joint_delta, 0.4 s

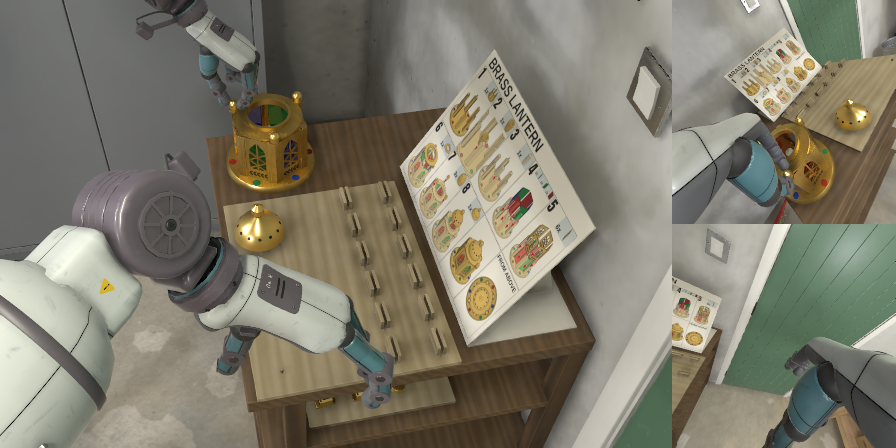R joints 79 97 -54 132 67 -81 64, 492 -488 428, 0 -1 -100, 90 -44 0, 119, tips 21 -14 152, 30 130 154, 6 130 155. L joints 101 69 -114 119 54 -36 35, 589 268 140, 0 1 -100, -85 52 1, 2, tips 22 -42 152, 24 -75 154, 9 -55 80. Torso joints 544. Base. Camera 383 -878 1109, 22 62 -75, 95 -32 2

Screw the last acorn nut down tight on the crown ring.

R502501502501502499500500t500500500m500500500 L574481423436861576010498t501489497i502512496m500499498 T499 B500500500
